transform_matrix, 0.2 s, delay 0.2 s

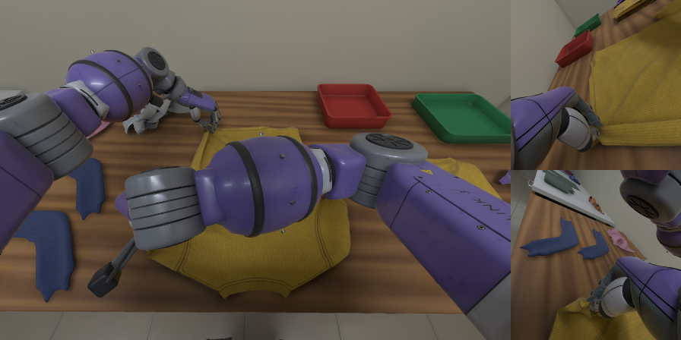R 337 198 69, 1 9 -100, 61 79 8, 0, tips 14 46 123, 22 51 126, 3 49 126, -12 47 122. L 676 149 23, 0 2 -100, -32 95 2, 0, tips 14 -51 119, 22 -57 125, 4 -58 125, -13 -52 122. Base. Head 0 52. Camera 186 0 435, 62 0 -78, 0 -100 0
right matrix: -0.790 0.612 0.010 0.337 0.611 0.787 0.090 0.198 0.047 0.077 -0.996 0.069; gripper: 0.000; thumb: 0.014 0.046 0.123; index: 0.022 0.051 0.126; middle: 0.003 0.049 0.126; ring: -0.012 0.047 0.122
left matrix: -0.948 -0.319 -0.005 0.676 -0.319 0.948 0.018 0.149 -0.001 0.019 -1.000 0.023; gripper: 0.000; thumb: 0.014 -0.051 0.119; index: 0.022 -0.057 0.125; middle: 0.004 -0.058 0.125; ring: -0.013 -0.052 0.122
base: 0.000 0.000 0.000
head: -0.001 0.902

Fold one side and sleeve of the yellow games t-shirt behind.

right matrix: -0.904 0.427 0.007 0.340 0.420 0.888 0.184 0.184 0.072 0.169 -0.983 0.099; thumb: 0.022 0.086 0.096; index: 0.018 0.023 0.110; middle: 0.005 0.034 0.117; ring: -0.013 0.047 0.122
left matrix: -0.948 -0.318 -0.015 0.676 -0.319 0.947 0.048 0.144 -0.002 0.050 -0.999 0.032; thumb: 0.021 -0.078 0.102; index: 0.020 -0.031 0.112; middle: 0.004 -0.045 0.119
head: -0.002 0.902
